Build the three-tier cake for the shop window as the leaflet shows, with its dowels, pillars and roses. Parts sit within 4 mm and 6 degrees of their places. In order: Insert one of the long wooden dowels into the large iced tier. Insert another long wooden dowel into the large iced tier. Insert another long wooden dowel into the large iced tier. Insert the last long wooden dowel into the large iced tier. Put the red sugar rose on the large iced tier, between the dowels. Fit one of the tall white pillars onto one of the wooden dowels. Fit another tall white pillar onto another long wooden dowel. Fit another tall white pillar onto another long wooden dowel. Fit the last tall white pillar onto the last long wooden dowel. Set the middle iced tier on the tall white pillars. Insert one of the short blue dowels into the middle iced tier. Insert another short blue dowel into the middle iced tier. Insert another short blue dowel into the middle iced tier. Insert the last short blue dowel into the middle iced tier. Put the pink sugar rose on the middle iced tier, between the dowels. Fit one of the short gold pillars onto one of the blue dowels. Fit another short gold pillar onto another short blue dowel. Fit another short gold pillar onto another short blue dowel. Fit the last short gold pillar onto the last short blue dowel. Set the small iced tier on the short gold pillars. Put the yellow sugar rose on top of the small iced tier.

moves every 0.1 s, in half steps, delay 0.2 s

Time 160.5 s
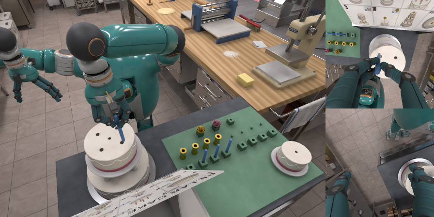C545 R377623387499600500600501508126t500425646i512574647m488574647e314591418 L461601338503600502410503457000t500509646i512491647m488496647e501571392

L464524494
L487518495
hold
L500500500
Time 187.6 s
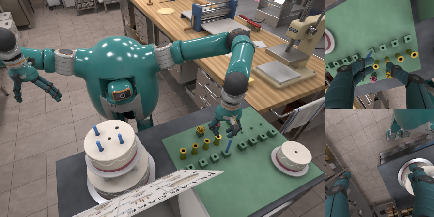C545 R377623388499600500600500508126t500425646i512574647m488574647e314590418 L556650364503600500400503498026t500522645i512479647m488479646e573593436

L509522504
L502506501
hold
hold
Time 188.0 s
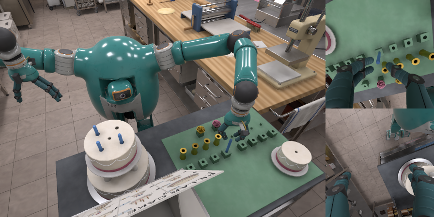C545 R377623388499600500600501508126t500425646i512574647m488574647e314590418 L564658366503600500400503498026t500522645i512479647m488479646e575596439

L499512502t500496500i500505500m500504500
L499526502t500495500
L500538504t500495500i500505500m500505500e502500501
L501542503t500495500i500505500m500505500
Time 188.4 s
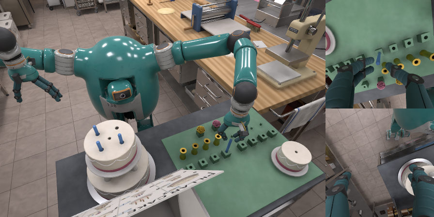C545 R377623388499600500600501508126t500425646i512574647m488574647e314590418 L564661366503600500400503498020t500519645i512482647m488481646e575597439

L499536502t500495500i500505500m500505500
L499528502t500495500i500505500m500505500
L500516500t500495500i500506500m500505500
Lt500495500i500506500m500505500
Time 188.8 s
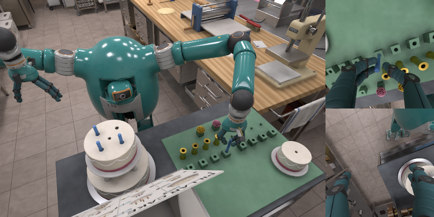C545 R377623388499600500600501508126t500425646i512574647m488574647e314591418 L564669366503600500400503498009t500513645i512488647m488487646e576597438

L500500500t500495500i500506500m500505500
Lt500495500i500505500m500505500
Lt500499500i500502500m500503500
Lt500498498i500503498m500502498
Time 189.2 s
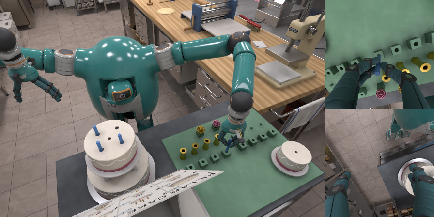C545 R377623388499600500600501508126t500425646i512574647m488574647e314591418 L564670366503600500400503498000t500509646i512493648m488491647e576598438

Lm500502498
hold
L500496500
L500482500
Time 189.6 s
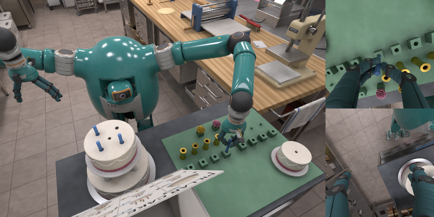C545 R377623387499600500600501508126t500425646i512574647m488574647e314591418 L564670366503600500400503498000t500509645i512494647m488492646e576598438

L500466500
L498452499
L490444498
L467440496
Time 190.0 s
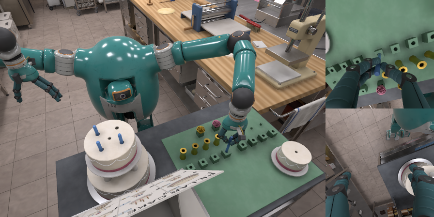C545 R377623388499600500600501508126t500425646i512574647m488574647e314591418 L564663366503600500400503498000t500509645i512494646m488492646e575596439

L446438496
L427436495
L419438494500502500500e482472474
L415440492
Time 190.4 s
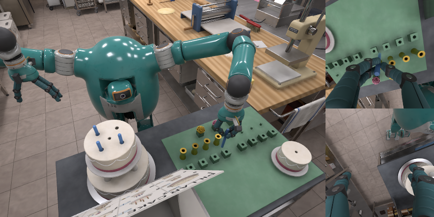C545 R377623388499600500600501508126t500425646i512574647m488574647e314591418 L553649366503600500400503498000t500509645i512494646m488492646e574593437

L415440492
L412444493499502502500
L412442493
L412442493500502500500e461464457
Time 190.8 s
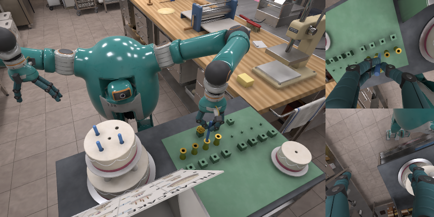C545 R377623388499600500600501508126t500425646i512574647m488574647e314590418 L537638364503600500400503499000t500509645i512494646m488492646e570588431

L412444493e455460456
L410444492500502500500e452462457
L411444491499504502500
L410446492
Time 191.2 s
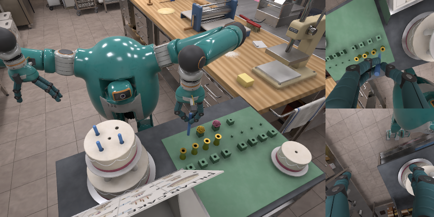C545 R377623387499600500600501508126t500425646i512574647m488574647e314591418 L515623363503600499400503501000t500509645i512494646m488492646e559579420

L410446492
L409446492500502500500
L410448492e429464467
L408448494500502500500e423464472
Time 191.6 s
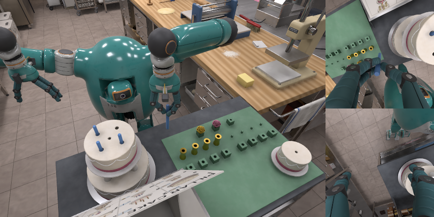C545 R377623388499600500600501508126t500425646i512574647m488574647e314591418 L497613361503600499400503503000t500509645i512494646m488492646e550574413

L408450494500502500500e419468472
L407466491e420478473
L407484491499502502500e422484473
L410496494
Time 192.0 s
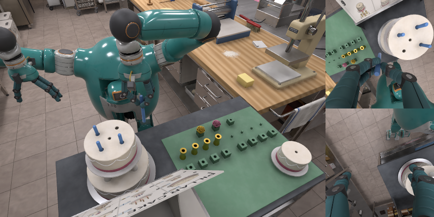C545 R377623388499600501600501508126t500425646i512574647m488574647e314591418 L474601360503600500400503504000t500509645i512494646m488492646e528565404

L414510494
L438520495
L463526496
L486516499500502500500
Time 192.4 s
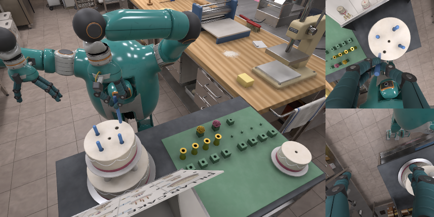C545 R377623388499600500600501508126t500425646i512574647m488574647e314591418 L457602358503600500400503505000t500509645i512494646m488492646e516564400

hold
L500500500
hold
hold
L501504498503500499500
